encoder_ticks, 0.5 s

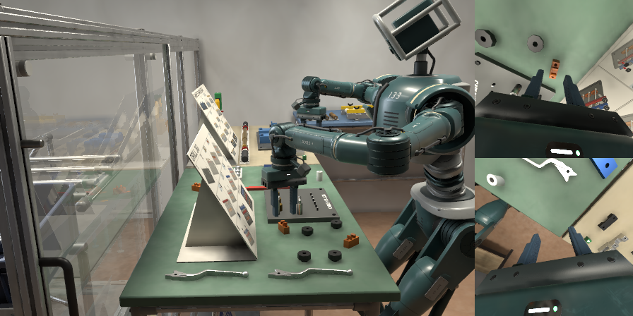R joints 110 96 -99 128 -85 100 -17, 300 -399 136, 0 -1 -100, 77 -64 1, 56. L joints 82 51 -84 104 85 -91 -19, 459 234 61, 0 0 -100, 95 32 1, 40. Torso joints 369. Base. Camera 546 1376 493, 3 -97 -24, -100 -2 -4
3303,3139,927,3501,1082,3191,1849,56,2983,2629,1088,3226,3013,1015,1832,40,369,0,0,2048

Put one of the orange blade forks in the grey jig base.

3303,3138,927,3501,1082,3191,1849,56,2987,2627,1063,3219,3012,1038,1831,40,369,0,0,2048
